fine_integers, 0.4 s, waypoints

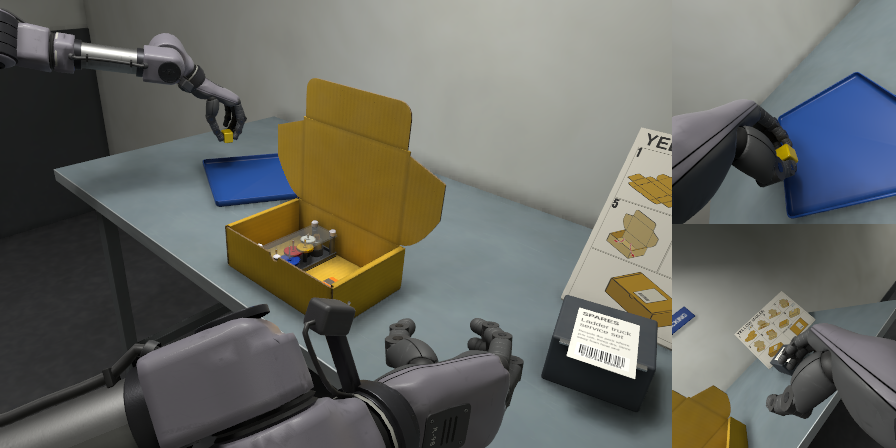R 638 -232 1014, 26 93 -27, 96 -27 -3, 47, tips 15 16 125, 23 78 125, 5 78 125, -14 78 122, -35 79 110. L 461 672 895, 7 2 -100, -95 -31 -7, 17, tips 15 -30 124, 22 -62 125, 5 -64 125, -12 -58 121, -30 -59 109. Base. Camera 465 -581 1317, 18 86 -47, 98 -19 4
63839,-23227,101372,-16408,-12105,-12183,4687,1520,1603,12455,2327,7776,12543,500,7805,12503,-1356,7817,12173,-3469,7863,10969,46073,67249,89496,-24981,18080,-607,1747,1466,-3041,12407,2180,-6215,12509,500,-6361,12536,-1171,-5756,12136,-3046,-5850,10936,0,0,0

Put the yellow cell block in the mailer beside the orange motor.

63841,-23223,101374,-16408,-12104,-12183,4685,1527,1540,12455,2303,7811,12614,500,7756,12579,-1331,7836,12175,-3507,7871,10968,44322,60528,90240,-24675,18436,-742,305,1748,-4441,12006,2086,-5383,12233,500,-5964,12344,-1215,-5745,12138,-3050,-5845,10938,-9,10,1
